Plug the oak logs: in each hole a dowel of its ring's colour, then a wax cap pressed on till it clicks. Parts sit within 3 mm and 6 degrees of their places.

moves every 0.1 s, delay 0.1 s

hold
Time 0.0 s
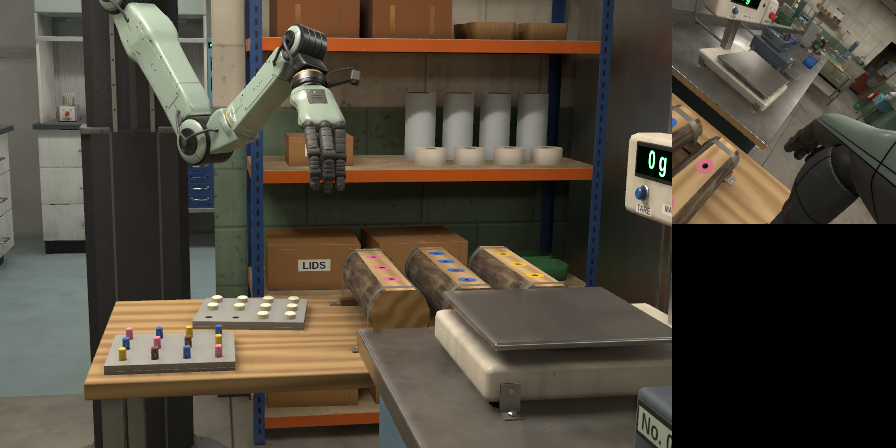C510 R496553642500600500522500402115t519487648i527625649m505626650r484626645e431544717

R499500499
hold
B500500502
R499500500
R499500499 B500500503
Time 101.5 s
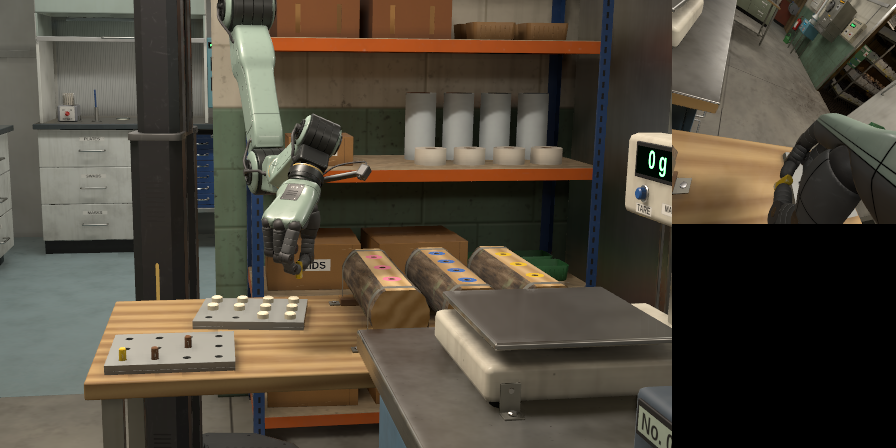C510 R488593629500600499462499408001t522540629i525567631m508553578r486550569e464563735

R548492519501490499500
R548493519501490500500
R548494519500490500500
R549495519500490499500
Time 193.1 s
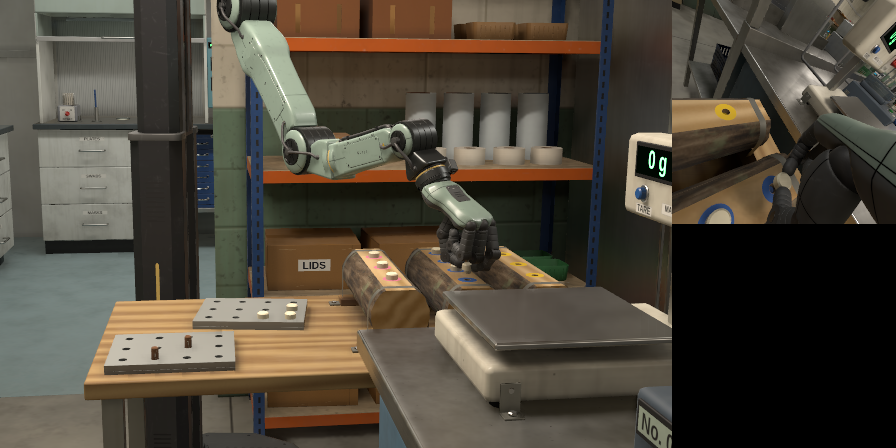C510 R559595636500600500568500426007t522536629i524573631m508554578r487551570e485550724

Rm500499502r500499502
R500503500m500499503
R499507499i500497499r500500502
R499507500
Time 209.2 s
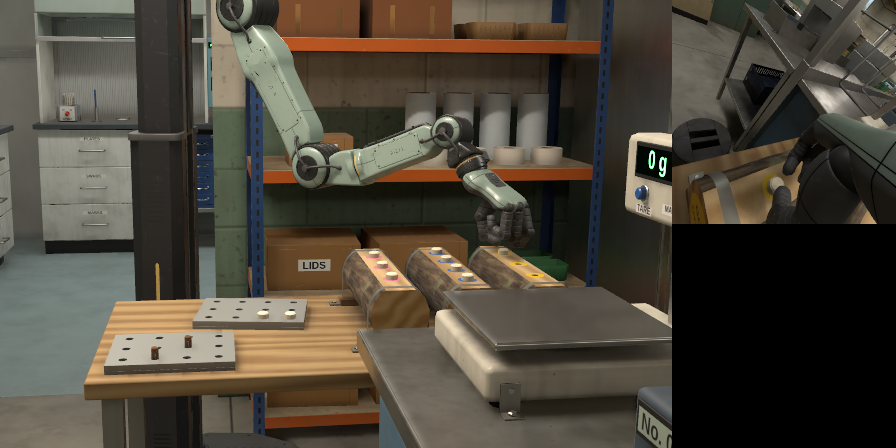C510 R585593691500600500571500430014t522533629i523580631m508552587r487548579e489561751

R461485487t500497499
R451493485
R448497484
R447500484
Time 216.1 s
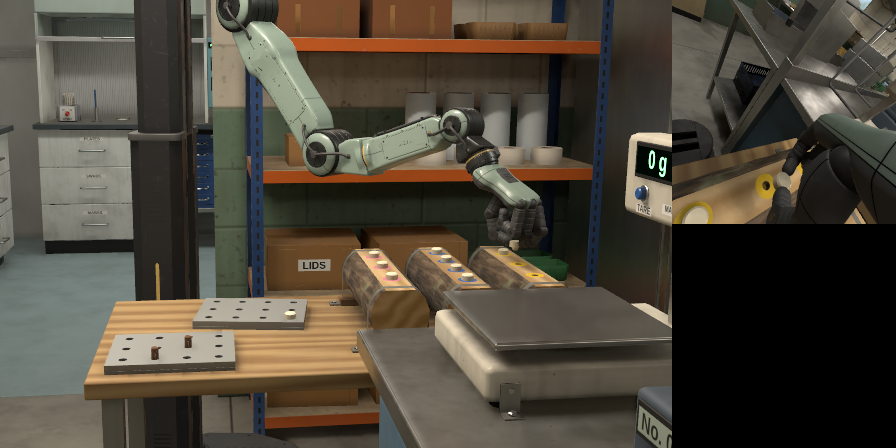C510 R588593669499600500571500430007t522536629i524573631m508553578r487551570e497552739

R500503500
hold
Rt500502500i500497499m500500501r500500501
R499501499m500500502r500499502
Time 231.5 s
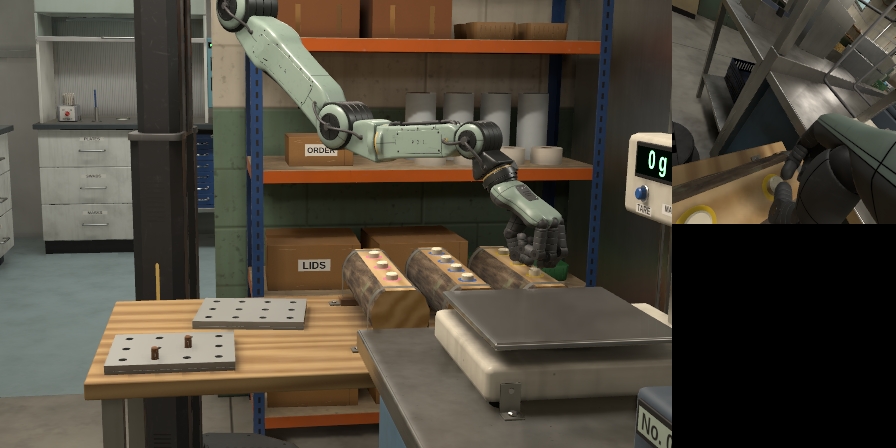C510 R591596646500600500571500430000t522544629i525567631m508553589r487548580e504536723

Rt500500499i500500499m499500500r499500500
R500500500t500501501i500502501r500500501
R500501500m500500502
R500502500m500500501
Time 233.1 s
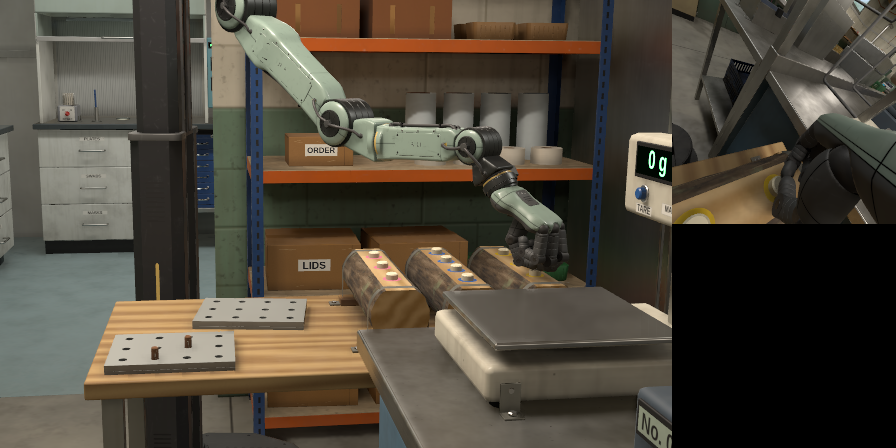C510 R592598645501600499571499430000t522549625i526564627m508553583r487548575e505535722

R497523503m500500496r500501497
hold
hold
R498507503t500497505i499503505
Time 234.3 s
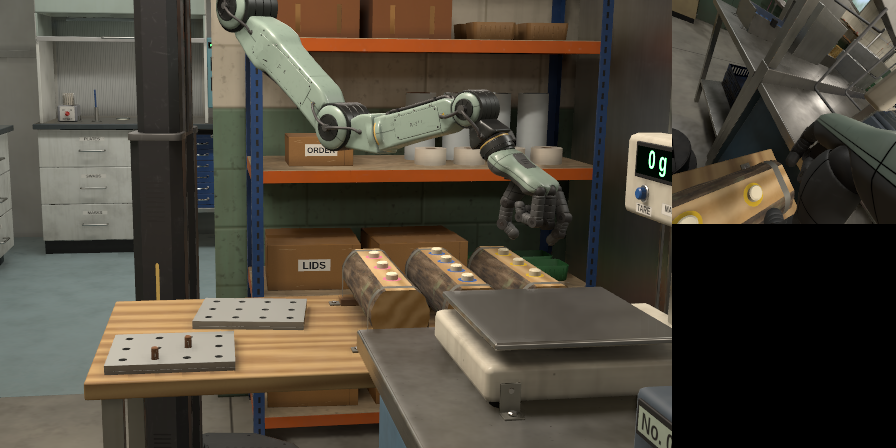C510 R588576646500600500571500430038t519516639i520596640m508553589r487548579e502537722

R468473496
R472482496
R480491497
R490498498
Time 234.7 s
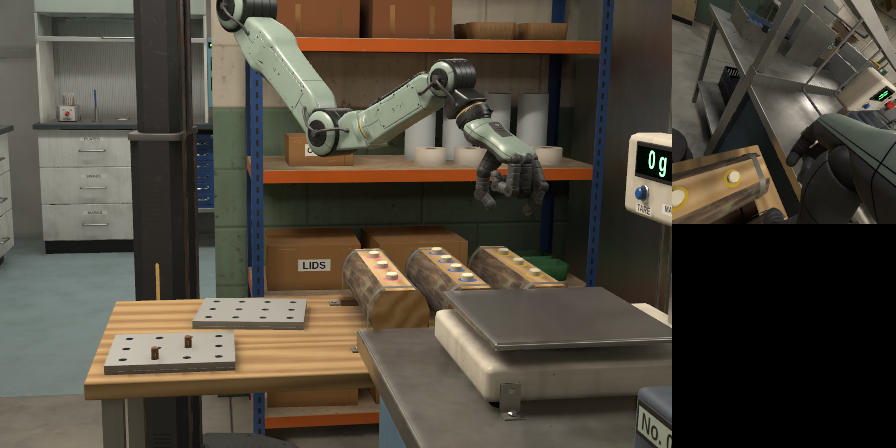C510 R576566644500600500571499430038t519517639i520596640m508553589r487548579e497541721

R497499499
hold
hold
hold
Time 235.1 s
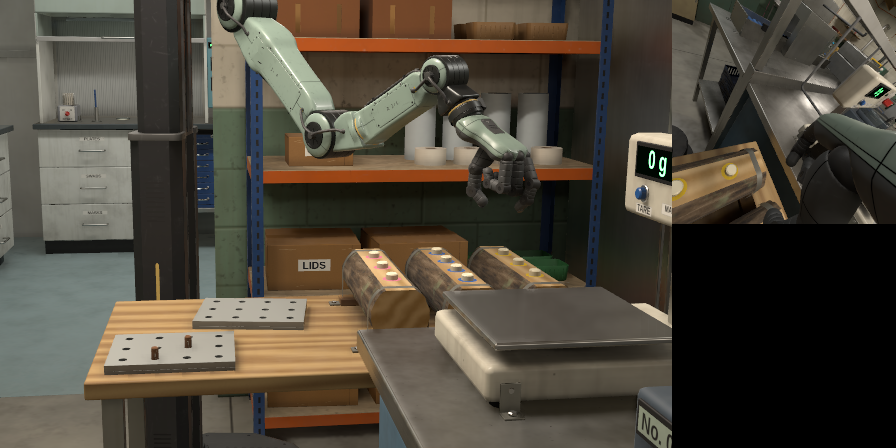C510 R574565644500600500572500430038t520517639i520596640m508553589r487548579e497541721

hold
hold
hold
hold
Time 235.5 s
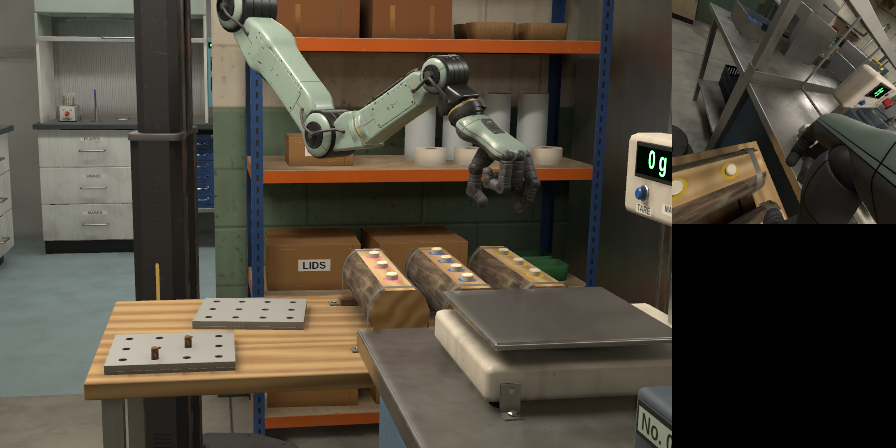C510 R574565644500600500572500430038t519517639i520596640m508553589r487548579e497541721

hold
hold
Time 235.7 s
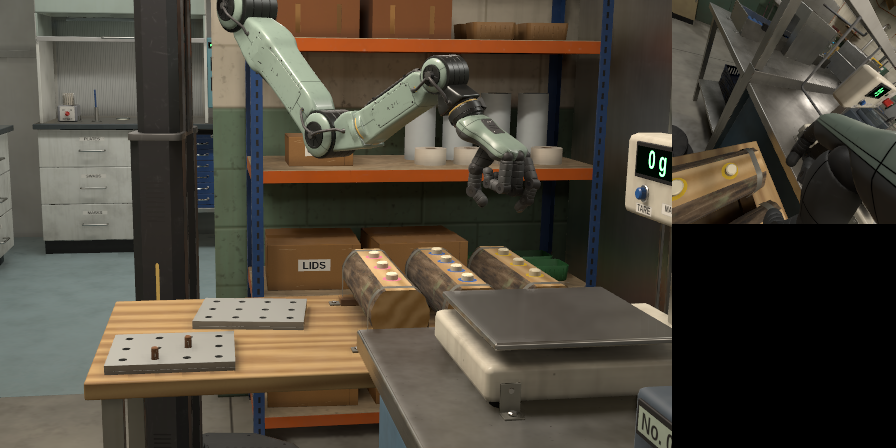C510 R574565644500600500572500430038t519517639i520596640m508553589r487548579e497541721

hold
hold
hold
hold
hold
hold
hold
hold
hold
hold
hold
hold
hold
hold
hold
hold
hold
hold
hold
hold
hold
hold
hold
hold
hold
hold
hold
hold
hold
hold
hold
hold
hold
hold
hold
hold
hold
hold
hold
R500500500
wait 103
done
